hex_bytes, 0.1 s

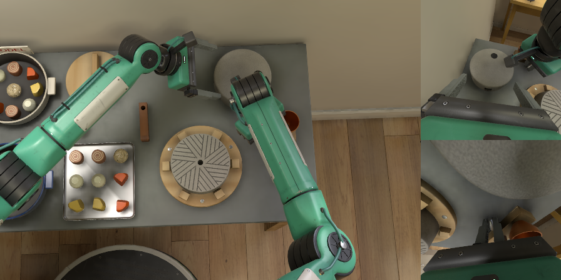R 141 1333 297, 24 93 -28, 75 0 66, 11. L 9 1256 442, 74 67 5, 7 -1 -100, 110. Base. Camera 1348, 0 98 22, 100 0 0

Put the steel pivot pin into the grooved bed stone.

7EC8057D8800800800F10800800800800800800000800800800
